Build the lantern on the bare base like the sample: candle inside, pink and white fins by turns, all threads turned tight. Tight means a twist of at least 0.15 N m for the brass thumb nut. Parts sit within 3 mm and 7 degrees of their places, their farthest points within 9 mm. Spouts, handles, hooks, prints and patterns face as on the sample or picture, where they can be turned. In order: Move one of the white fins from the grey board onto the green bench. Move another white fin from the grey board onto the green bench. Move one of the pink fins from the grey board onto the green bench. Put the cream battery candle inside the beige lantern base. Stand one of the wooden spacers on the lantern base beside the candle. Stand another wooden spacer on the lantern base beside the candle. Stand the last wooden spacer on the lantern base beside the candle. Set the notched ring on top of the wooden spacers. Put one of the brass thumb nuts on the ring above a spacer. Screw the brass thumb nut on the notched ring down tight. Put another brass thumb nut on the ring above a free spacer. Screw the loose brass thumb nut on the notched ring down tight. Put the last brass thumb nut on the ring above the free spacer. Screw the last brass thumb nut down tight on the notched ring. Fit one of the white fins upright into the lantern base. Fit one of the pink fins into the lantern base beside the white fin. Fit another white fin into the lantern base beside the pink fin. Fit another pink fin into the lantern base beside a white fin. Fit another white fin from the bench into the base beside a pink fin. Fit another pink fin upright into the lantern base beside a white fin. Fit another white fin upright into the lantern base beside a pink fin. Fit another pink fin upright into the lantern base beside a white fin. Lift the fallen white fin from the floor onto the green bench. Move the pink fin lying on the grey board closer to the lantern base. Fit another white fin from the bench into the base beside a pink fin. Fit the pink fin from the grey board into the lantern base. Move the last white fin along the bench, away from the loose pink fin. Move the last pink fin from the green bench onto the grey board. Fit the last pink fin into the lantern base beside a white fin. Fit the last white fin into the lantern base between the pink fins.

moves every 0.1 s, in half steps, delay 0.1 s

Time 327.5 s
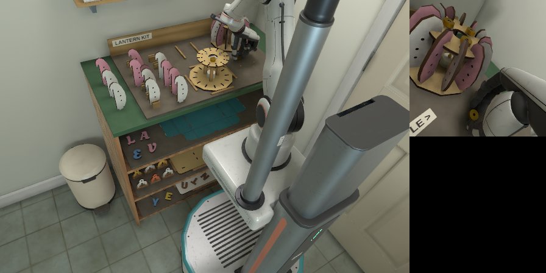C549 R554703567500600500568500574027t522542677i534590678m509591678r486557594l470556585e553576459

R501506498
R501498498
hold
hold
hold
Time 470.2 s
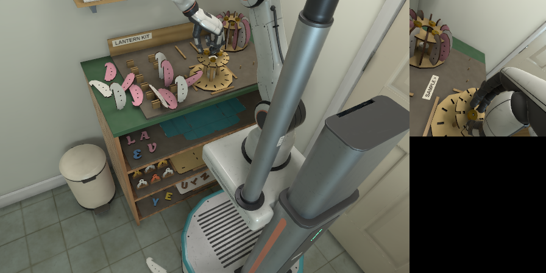C549 R511674530500600499592501539026t522542677i534590678m509590678r486557594l470555584e541568438

R503498497502396501500
R502498499502402501500
R501496496503406503500
R503496497503414503500
R503496497501422502500
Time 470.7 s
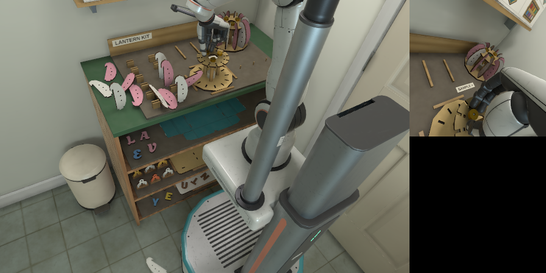C549 R511674530500600499528501596026t522542677i534590678m509590678r486557594l470555584e556560421

R502496501501434502500
R504496501501450502500
R504496501501464502500
R502496501503476503500
R501496502503486503500
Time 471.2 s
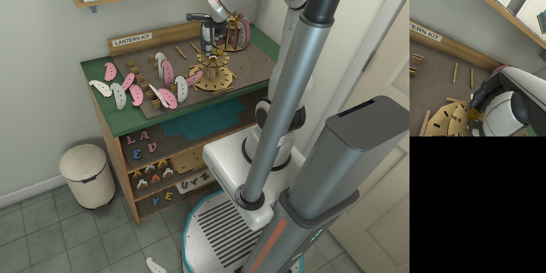C549 R511674530500600499485501599026t522542677i534590678m509590678r486557594l470555584e560559417

hold
hold
hold
R502502499500502500500t500501500
R504504499500504500500t500503500i500497500m500497500
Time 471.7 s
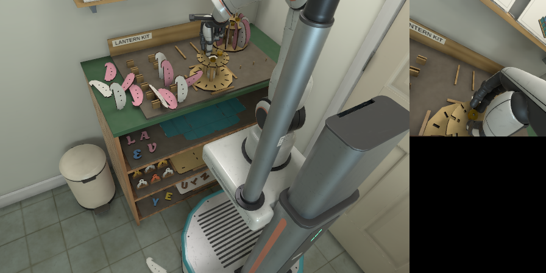C549 R511674530500600500483500599026t522543677i534590678m509590678r486557594l470555584e560559417

R502504501t500505500i500495500m500495500
R500502500500504500500t500505500m500494500
R501500498500508500500t500505500i500495500m500494500
R502500499500512500500t500499500i500495500m500494500
R501500498500524500500t500503499i499499500m500498499r500500499
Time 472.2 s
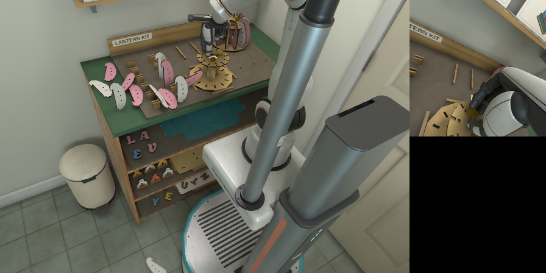C549 R512675530499600500489500599017t521546677i534585679m509584679r486557594l470555584e560559417

R501500498498538499500t501508498i499497499m500498498r500500497l500501498
R501500498499556498500t501513496i498496498m500497497r500500496l501500496
R502498499501572498500i499495498m500495497r500500496l501501496
R502498501501582498500r500500496l501501496
R502500501501590498500t505509498i499495498r500500496l501501496
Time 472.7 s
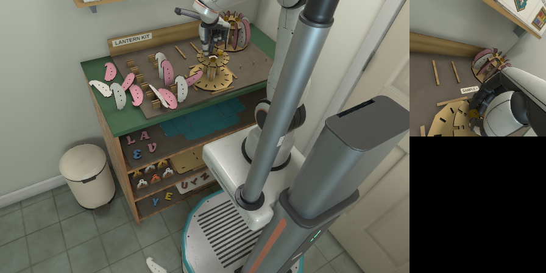C549 R512675530499600500543500590014t518549676i534585678m509583677r486557589l470556580e554561423

R500500500499598498500r499500496
R498500501499600498500m500499500r499501496l500501497
R498500501498602499500t508509498m500499500r500501496l500501497
R499502502496606499500
R499506502496614501500t507503500i499498500m499500500r500501497l500501498
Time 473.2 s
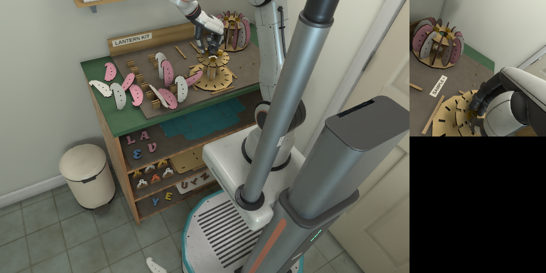C549 R511674530500600501599500517009t519551676i534582677m509580676r486558583l470558575e538571442

R499506504496616501500t506502500m500502501r499502499l500501500
R503508503496612501500t503502500m500501501r499502501l500500501
R504508501496600501500t500503499i500499500m500499500l500499502
R504508501498586501500r500500502l501499502
R504508501498552501500
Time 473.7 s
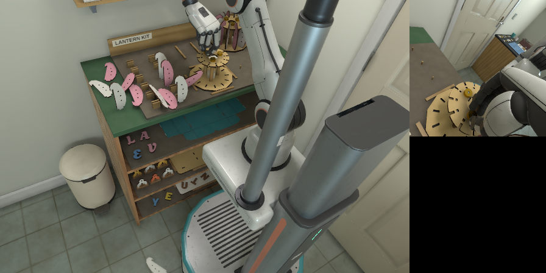C549 R511674531501600501569500428007t518552675i533582677m509580677r486559584l469558576e533586463

R504508499497518503500
hold
hold
R504504499r500500501l501500501
R504502499500496500500t505500500i500501500m500502500r500499502l501499502
R504502499500484500500t504495501i500505500m500506501r500500504l501498504
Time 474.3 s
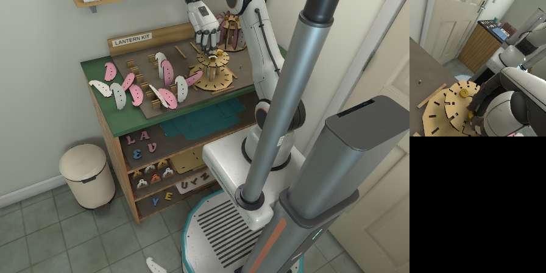C549 R511674531500600500563500422007t517552675i533581677m509580677r486559585l470557577e534587464

R502502499498468501500t504491502i500508501m500510502r499501505l501497504
R502502499498446501500t503491502i500508501m500508501r499501505l501498504
R502502499500428500500t502492501r500500503l500500503
R502498499502412501500t501495500r500499502l500500502
R502496499502400501500t500499500r500499502l500501502
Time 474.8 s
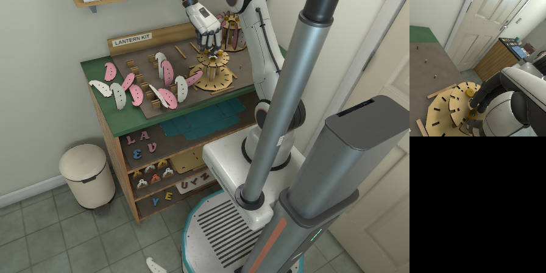C549 R511674531500600500591500458027t522542677i533590678m509590678r486559591l470555583e533580455

R502496499500396500500t500501500
R501498496500394500500r500499501
R501498498502394501500r500499501
R501496496502394501500
R501496496502406501500
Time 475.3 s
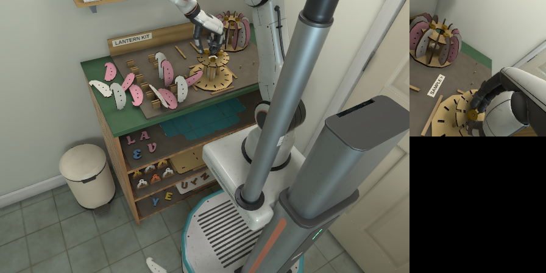C549 R511674531500600499586500550027t522542677i533590678m509590678r486558593l470555584e544565434

R503498497501420502500
R502498499501438502500
R502496499501456502500
R501498498501476502500
hold
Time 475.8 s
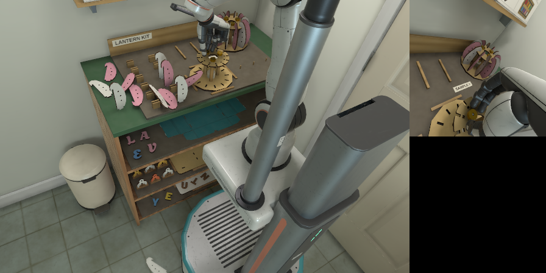C549 R512674530500600499543501590027t522542677i533590678m509590678r486557594l470555585e554561423

hold
R500500500t500501500i500499500
R500504500500502500500t499503500i500497500m500498500
Rt499505500i500494500m500495500
R502502501500502500500t500505500
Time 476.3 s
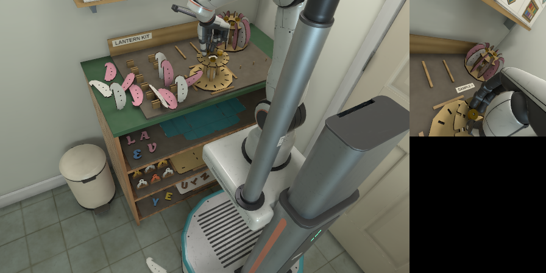C549 R511675530500600500543501590024t521544677i534589678m509589678r486557594l470555585e553561424

R502500501502502501500t500505500i500494500m500495500
Rt500500499i500499500m500495500
Rt500500499m500495500
Rt500503499i500497499m501500500
Rt501509499i499494499m500499499r500500499l500500499
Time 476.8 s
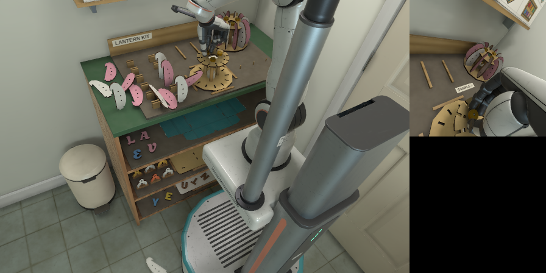C549 R511675531500600500544500590017t521545677i534585678m509583678r486557594l470555585e553561424

Rt501513497i499493498m500497498r500500496l501500496
R501498498500502500500t502514497i499492498m499495498
R502502499500506500500t502519494i498489496m500492496r500500496l501501496
R502504499500512500500r500500496l501501496
R501504498498522499500t503521494i498488496m500492496r500501496
R501506498499532498500t504523493i497487496m499491496r500501496l501501497
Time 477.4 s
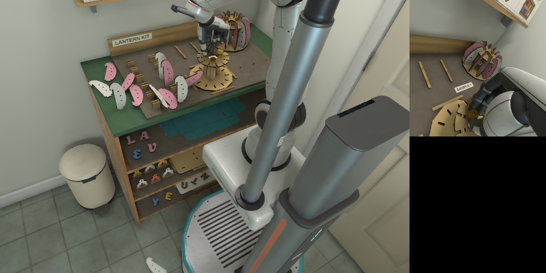C549 R511675531499600500550500587014t520548676i534584678m509583677r486557588l470556579e552561425

R501506498501538498500t505525492m499489495r500501496l500501497
R501506498500540500500t507525492r500501496l500501497
R502506499498540499500r500501496l500501497
R502506499498540499500
R502506499498540499500t510524492r499501497l500501498
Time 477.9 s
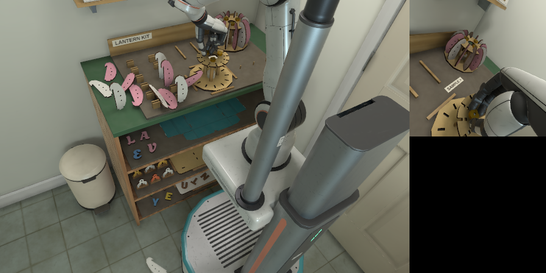C549 R511675531500600501576500565012t516549676i534582678m509583677r486559582l470558574e545565432

R503506497498538499500
R503504497498524499500t513524492r499502498l500501499
hold
hold
R505506497498510499500
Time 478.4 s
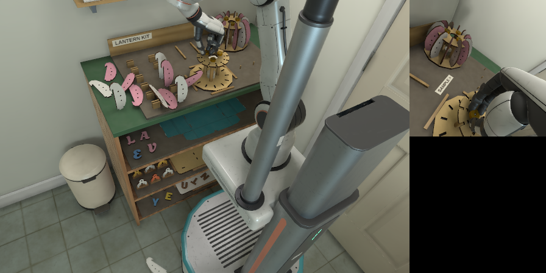C549 R511675531500600501588500548012t518549676i534581678m509584678r485560579l469559572e542567436

R505506497498518499500
R505506495498522499500
R505506495500522500500
Rt512524492m499487494r500501500
R505506495498506499500
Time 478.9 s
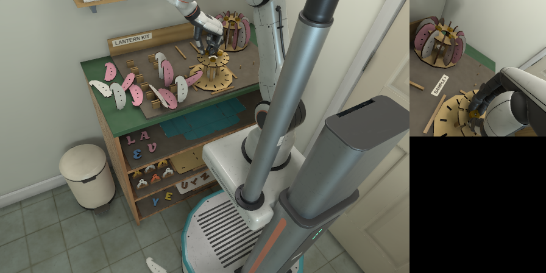C549 R511675531500600501593500535012t517549676i534581678m509584678r485560579l469559572e540569439

hold
hold
R502498499500500500500
Rt514524492m499486494
hold
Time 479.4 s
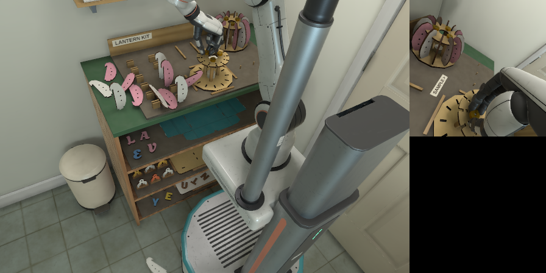C549 R511675531500600500593500536012t519549676i534581678m509584678r486561580l469559572e540569439

hold
Rt509521493i498490496m500489495
Rt503509498i499496499m500495499
Rt499500500i500501500m500501500
Rt499499500m500501500
Rt500499500i500502500m500502500
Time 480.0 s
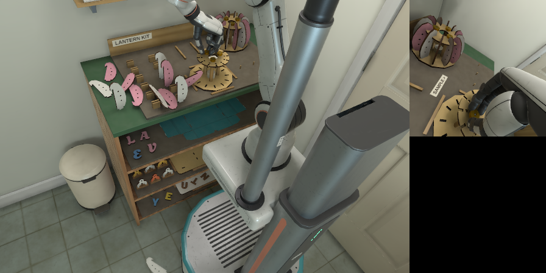C549 R511675531500600500593500536015t520547677i534582678m508585678r486561580l469559572e540569440

Rt500498500i500502500m500502500
Rt501496500i500505500m500505500r500500501l500500501
Rt501495500i499508500m500505500r500500504l499499502
Rt501495500i499506500m500503500r501498505l500497507
Rt501496500i499503500m501500500r501497510l500498505
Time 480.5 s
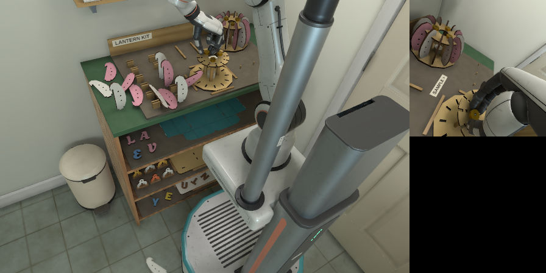C549 R511675531500600500594500535026t521543677i534590678m508590678r486560583l468558575e540569440

Rr500497508l502498507
R503498497500502500500i500499500r499501505l502499506
R503496495r499500503l502498504
R503488497500502500500t500501500r500500503l500500503
R503476497500500500500i500497500m500498500r500498503l500500502
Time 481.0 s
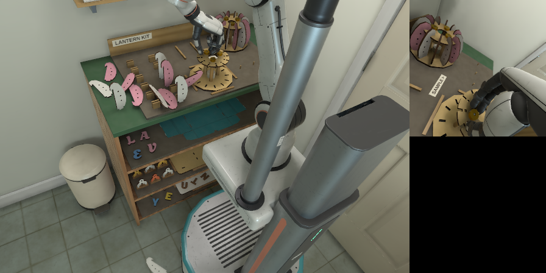C549 R511674531500600500594500534028t522540677i533590678m509589678r486558592l470555583e540569439

R497468489500482500500t500505500i500494500m500495500
R490468475500458500500t500505500
R482474460500444500500
R475480448500436500500t500504500
R468484440500432500500t500503499i500498499m500498499r500500499l501500499
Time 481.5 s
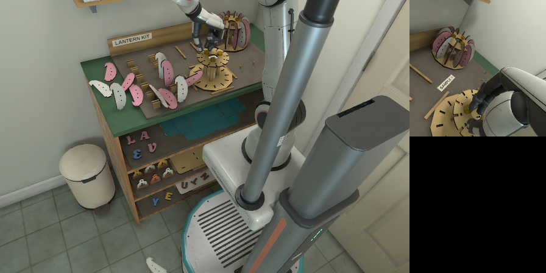C549 R507668523501600500574500567017t522546676i533584678m509585678r486557594l469555585e548562426

R466488433499432502500t499500500i500500499m500499500r500501500l501500500
R465492429499432502500t500502500i500499500m500499500
R465494429499434502500t500508498i500497499m499496499r500501497l500500498
R463496428499434502500t501516495i499493498m499493497r500500496l501500496
R461496428499432502500t500499500i500502500m500501500r500499500l500500501
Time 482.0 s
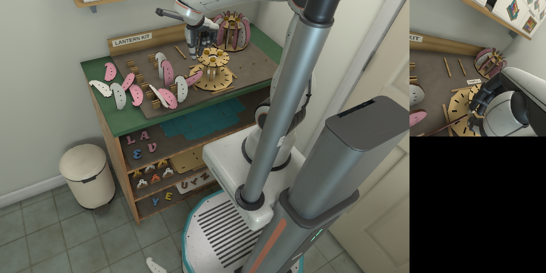C549 R497666505501600501520499598004t522555674i533580677m508580677r486558591l470556583e564558407

R462498426498432501500l500500502
R461498428497434503500r500500503
R463498430497436503500m500502501
R465498437497440503500t500499501
R472500451497454503500
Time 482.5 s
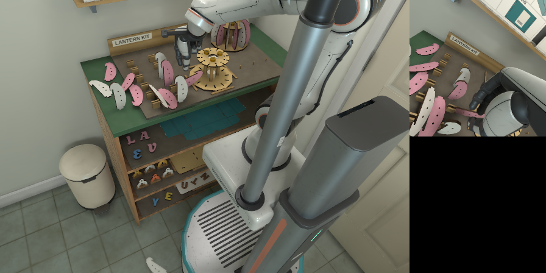C549 R487666485501600501460500592014t522549676i533584678m509584678r486557594l470556585e577560396

R481500470497472503500
R491500485498486501500
R497500495
hold
hold
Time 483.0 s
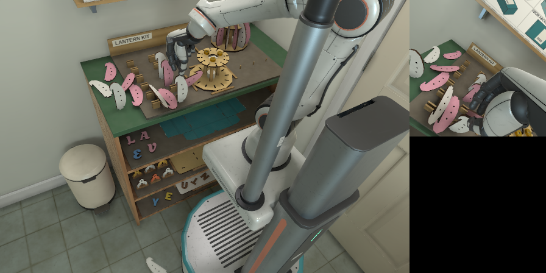C549 R484666481501600500447500585014t522549677i533584678m509584678r486557594l470556585e579560395

hold
hold
R502508501499502502500
R501518502499504502500
R502528501
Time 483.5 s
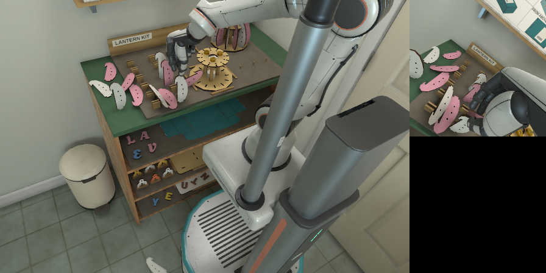C549 R484668481500600500449500586014t522549677i533584678m509584678r486557594l470556585e578560395

R500532500
R502530501
R502522501
hold
hold
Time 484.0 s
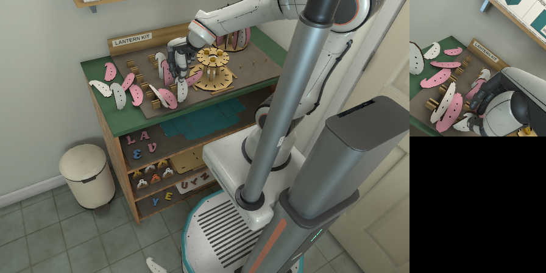C549 R484674481500600500449500586014t522549677i533584678m509584678r486557594l470556585e575559398

R502500501
R502500501t500503500i500498500m500497500
Rt500506500i500496500m500495500
Rm500495500
Rt500505500i500496500m500495500
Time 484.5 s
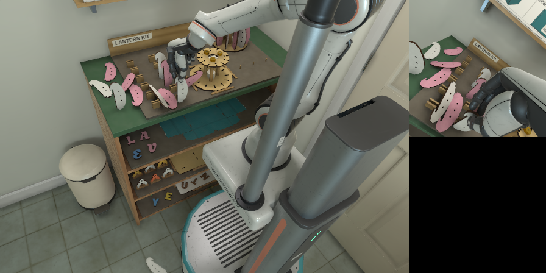C549 R484674481500600500449500586006t522553677i533581678m509580678r486557594l470556585e575559398

Rt500505500i500496500m500495500
Rt499500500i500496500m500498500
Rt500505498i500499499m500498498
Rt501512495i499497498m500495497r500501497l501500497
Rt502520493i498494497m499492496r500500496l501501496
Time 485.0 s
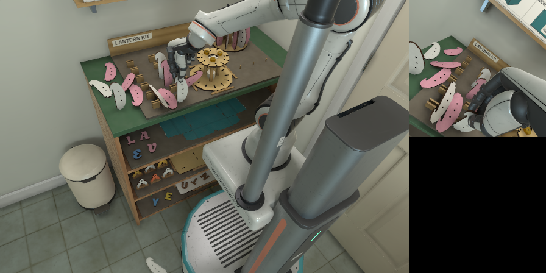C549 R484674481500600500449500586002t522555677i534579678m509578678r486557593l470556584e575559398

Rt502519493i498492497m499491496r500500496
R500498500r500500496l501501496
R500488500r500500496
R502474501t501517494r500500496l501501497
R502458501r500501496l500501497
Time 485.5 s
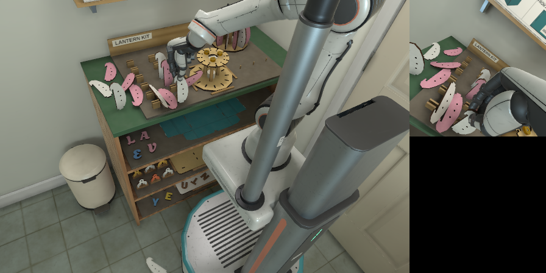C549 R484672481500600500449500586001t522556676i533579678m509577678r486557587l470557578e576560397

R502450501
R502456501r500501496l500501497
R500468500
R500484500r499501496l500501497
hold
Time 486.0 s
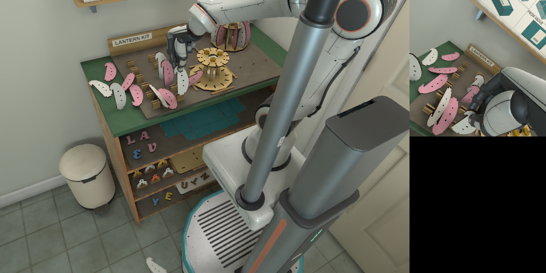C549 R484662481500600500449500586001t522556676i533579678m509577678r486558582l470559574e580561394

hold
Rr500502499
hold
hold
R501500502
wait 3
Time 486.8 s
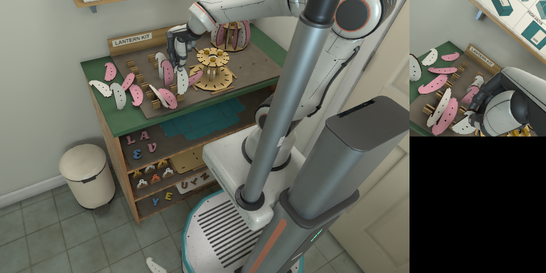C549 R484663482500600500449500586001t522556676i533579678m509577678r486560580l469559573e579561394

R515498504500508500500
R530498512502518501500
R556500523502532501500
R579500531502546501500
R597500540504558499500
